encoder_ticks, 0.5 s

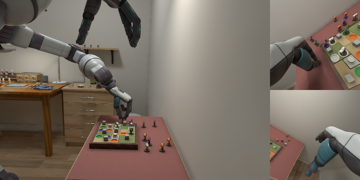R joints 83 43 -27 123 54 -114 45, 653 -234 1214, 0 0 -100, 100 0 0, 119, tips 21 -14 152, 30 130 154, 6 130 155. L joints 87 61 -88 116 34 -59 68, 675 253 829, 0 0 -100, -100 4 0, 0, tips 21 -47 153, 24 -72 155, 9 -54 90. Torso joints 473. Base. Camera 726 -764 1181, 1 98 -19, 100 -1 3
2992,2540,1743,3448,2662,748,2565,119,21,-14,152,30,130,154,6,130,155,3042,2747,1051,3365,2437,1379,2823,0,21,-47,153,24,-72,155,9,-54,90,473,0,0,2048

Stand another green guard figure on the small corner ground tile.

2990,2540,1742,3448,2661,749,2565,119,21,-14,152,30,130,154,6,130,155,3083,2763,1065,3395,2490,1345,2799,0,22,-50,153,25,-69,154,9,-55,87,474,0,0,2048
